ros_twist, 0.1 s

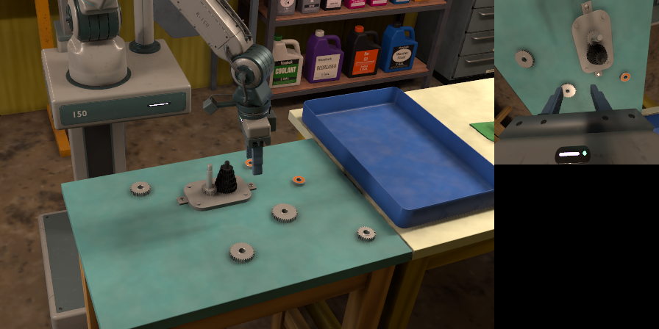R 532 255 928, 3 8 -100, -99 14 -1, 53. Base. Camera 1510 -169 1676, -75 31 -58, 34 94 7

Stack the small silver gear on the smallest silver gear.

twist: {linear: {x: 0.141, y: 0.181, z: -0.053}, angular: {x: 0.20, y: -0.05, z: -0.33}}
gripper: {position: 0.053}
cmd_vel: {linear: {x: 0.000, y: 0.000}, angular: {z: 0.00}}
